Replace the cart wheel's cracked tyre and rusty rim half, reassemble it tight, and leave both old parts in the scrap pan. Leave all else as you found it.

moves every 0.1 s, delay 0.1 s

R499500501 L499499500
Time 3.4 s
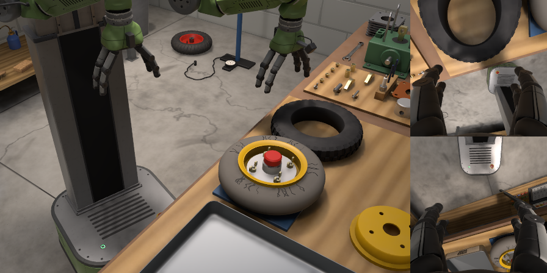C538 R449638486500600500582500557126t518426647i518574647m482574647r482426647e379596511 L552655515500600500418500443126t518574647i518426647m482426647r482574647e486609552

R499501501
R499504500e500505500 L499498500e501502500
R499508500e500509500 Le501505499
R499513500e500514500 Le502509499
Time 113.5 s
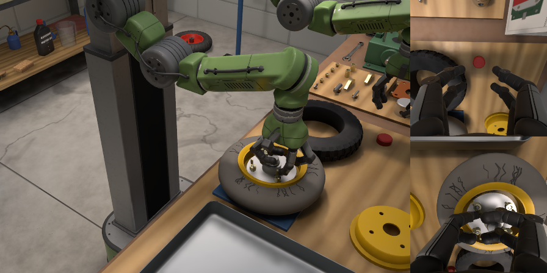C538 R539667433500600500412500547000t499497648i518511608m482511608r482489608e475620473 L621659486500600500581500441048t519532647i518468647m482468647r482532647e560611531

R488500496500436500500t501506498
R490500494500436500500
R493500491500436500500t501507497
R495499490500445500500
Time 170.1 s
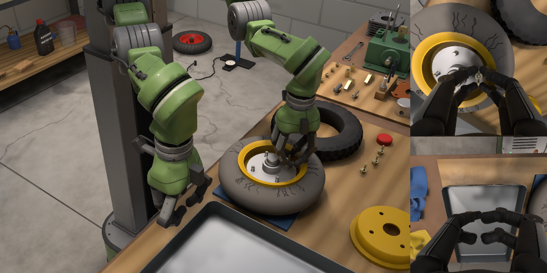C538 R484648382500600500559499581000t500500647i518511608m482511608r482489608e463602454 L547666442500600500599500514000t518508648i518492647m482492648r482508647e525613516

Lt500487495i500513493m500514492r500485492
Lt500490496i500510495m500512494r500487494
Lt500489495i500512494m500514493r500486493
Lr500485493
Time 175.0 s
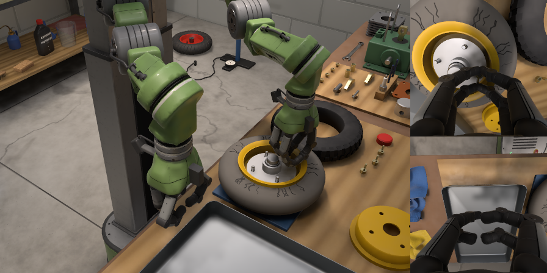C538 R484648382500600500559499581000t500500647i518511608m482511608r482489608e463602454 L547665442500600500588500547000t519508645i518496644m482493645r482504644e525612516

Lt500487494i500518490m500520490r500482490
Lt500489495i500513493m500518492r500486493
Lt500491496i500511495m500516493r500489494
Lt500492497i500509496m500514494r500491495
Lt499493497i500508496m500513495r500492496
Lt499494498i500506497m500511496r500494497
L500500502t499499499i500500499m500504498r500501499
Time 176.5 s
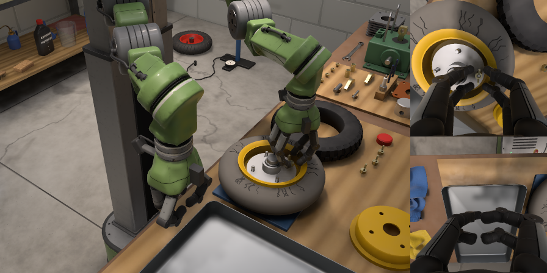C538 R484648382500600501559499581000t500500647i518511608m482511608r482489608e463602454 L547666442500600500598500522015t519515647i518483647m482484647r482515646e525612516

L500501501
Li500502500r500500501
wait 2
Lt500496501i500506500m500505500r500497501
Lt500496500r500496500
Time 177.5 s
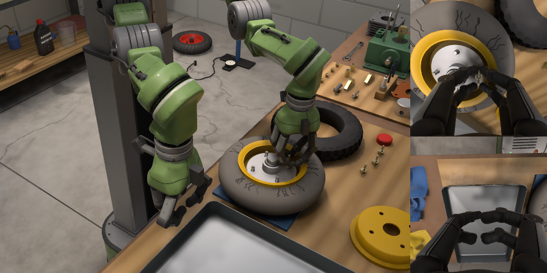C538 R484648382500600501559499581000t500500647i518511608m482511608r482489608e463602454 L547666442500600500598500519000t519508647i518492647m482491647r482508647e525612516

Lt500495497i500509495m500508496r500492496
Lt500488493i500517490m500516491r500483491
Lt500483491i500523486m500522487r500476486
Li500521488m500521488r500477487
Lt499485493
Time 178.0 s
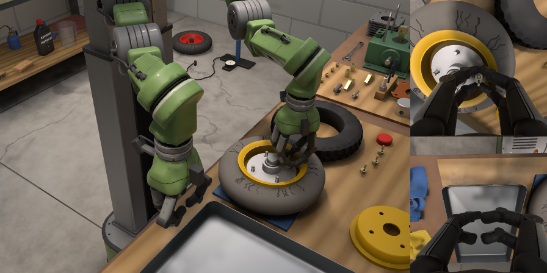C538 R484648382500600501559499581000t500500647i518511608m482511608r482489608e463602454 L547667442500600500598500520000t519506646i518495646m482494646r482507646e525612516

Lt499486493i500521488r500478488
hold
hold
hold
L500497501500498500500
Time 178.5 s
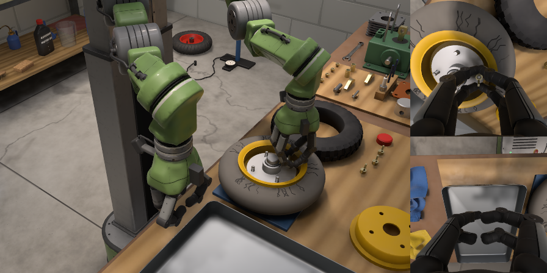C538 R484648382500600501559499581000t500500647i518511608m482511608r482489608e463602454 L547667442500600500598500520000t520505645i518495646m482493646r482507646e525613516

hold
L500496501
hold
L500495501
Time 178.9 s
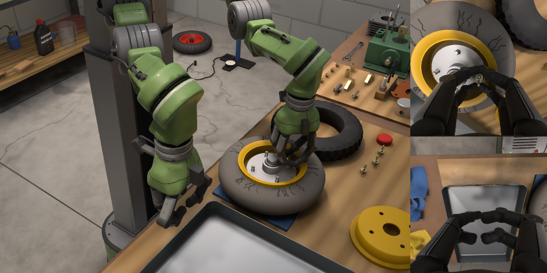C538 R484648382500600501559499581000t500500647i518511608m482511608r482489608e463602454 L547666442500600501598500521000t520505646i518495646m482493646r482506646e525612516

hold
hold
hold
hold
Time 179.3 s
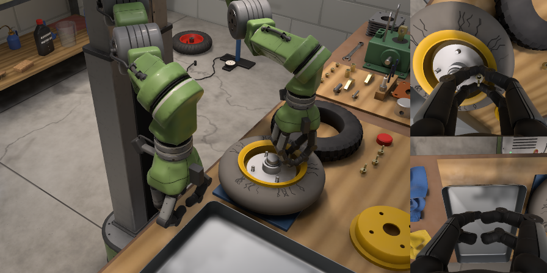C538 R484648382500600500559499581000t500500647i518511608m482511608r482489608e463602454 L547665442500600500598500521000t520505646i518495646m482493646r482507646e525612516

hold
hold
L500495502
L500491502
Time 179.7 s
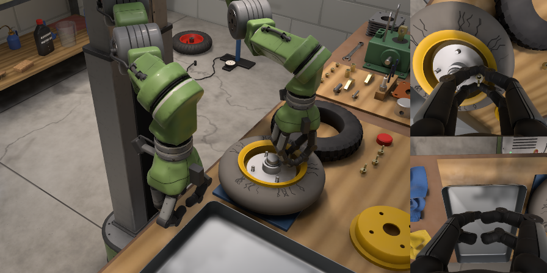C538 R484648382500600501559499581000t500500647i518511608m482511608r482489608e463602454 L547665442500600501598500521000t520505646i518495646m482493646r482507646e525612516

L500485501
L502481502500501500500
L513481504500508500500
L526486506500516500500
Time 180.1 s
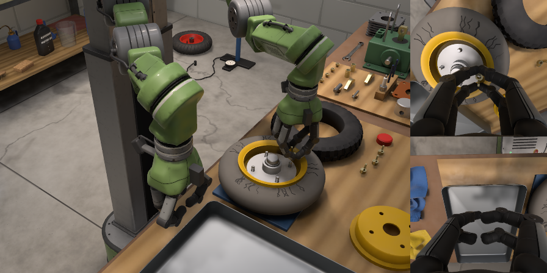C538 R484648382500600501559499581000t500500647i518511608m482511608r482489608e463602454 L548659442500600500598500520000t520505646i518495646m482493646r482507646e526610515

L539496507500524500500
L548505509500529500500
L552509509499531500500
L552509509499532500500e526498498
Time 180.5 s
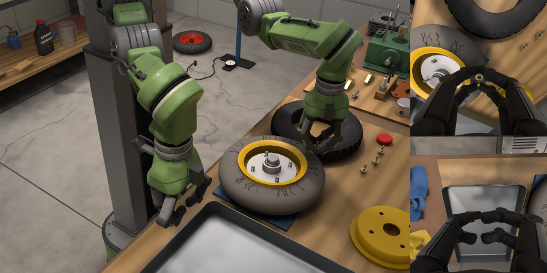C538 R484648382500600500559499581000t500500647i518511608m482511608r482489608e463602454 L564659445500600501599501485000t520505646i518495646m482493646r482507646e532609515

Re500498501 L548511509499532500500
L543515509500530499500
L531520506499521499500
L518526505499510499500
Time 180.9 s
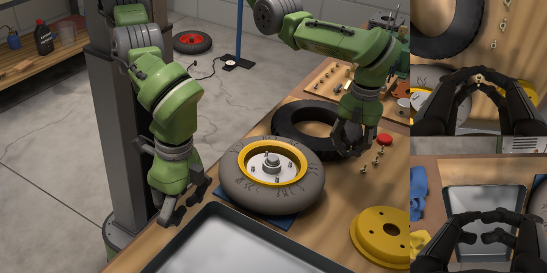C538 R484648382500600500559500581000t500500647i518511608m482511608r482489608e462602454 L584664448499600501584501446000t520505646i518495646m482493646r482507646e543607513

L508530503500503499500
L502531502500501499500
L499526501
L499520502
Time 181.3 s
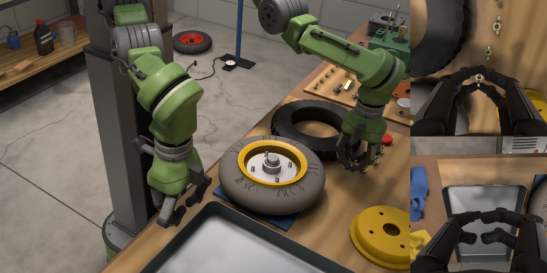C538 R484648382500600500559499581000t500500647i518511608m482511608r482489608e462602454 L587677448499600501581501441000t520505646i518495646m482493646r482507646e546606513

L499510501
hold
hold
L500499502
hold
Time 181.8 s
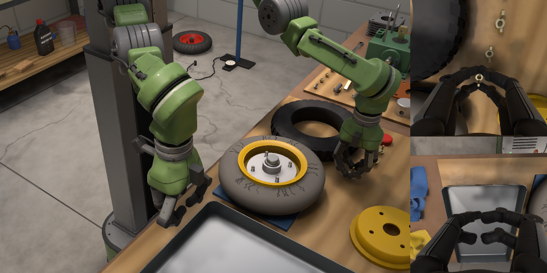C538 R484648382500600500559499581000t500500647i518511608m482511608r482489608e462602454 L587681448500600500581500441000t520505646i518495646m482493646r482507646e545606513

hold
L499502501
L499506501
L499507502
L500505502
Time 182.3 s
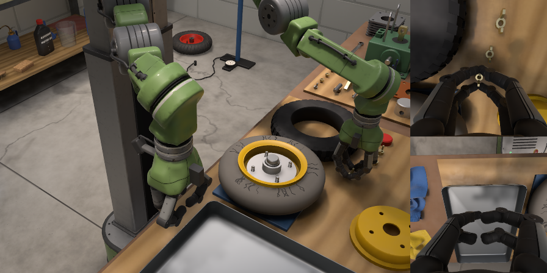C538 R484648382500600501559499581000t500500647i518511608m482511608r482489608e462602454 L587682448500600500581500441000t520505646i518495646m482493646r482507646e546606512

L499503502
hold
hold
hold
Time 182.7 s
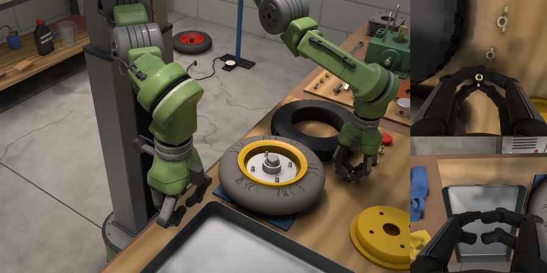C538 R484648382500600501559499581000t500500647i518511608m482511608r482489608e462602454 L587684448500600500581500441000t520505646i518495646m482493646r482507646e546606512

hold
Lt499489494i500518490m500519490r500481490
Lt499497497i500507495m500508495r500492495
Lt499507500i500494499m500495499r500505499
Lt499510501i500489501m500491501r500509501
Lt498510502m500491501r500510501
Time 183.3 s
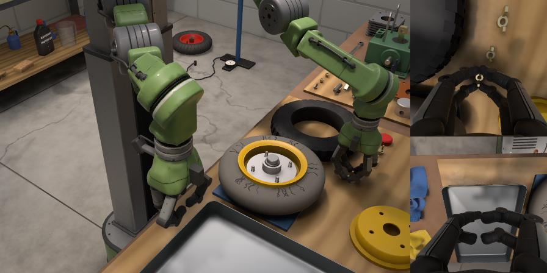C538 R484648382500600501559499581000t500500647i518511608m482511608r482489608e462602454 L587684448500600500581500441000t520509645i518493645m482491645r482508645e546606512

hold
Lt499502500m500497500r500503500
hold
L500496502t500499500m500501500
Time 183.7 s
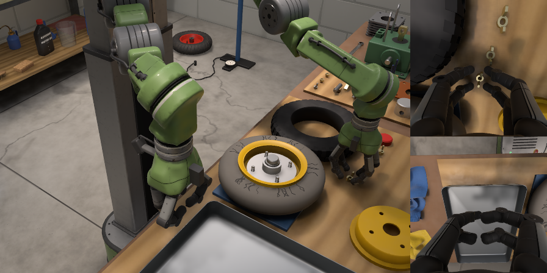C538 R484648382500600501559499581000t500500647i518511608m482511608r482489608e462602454 L587684448500600500581500441016t518517647i518485647m482483646r482517646e546606512

L500490502
L499484502
L499478501
L499469501
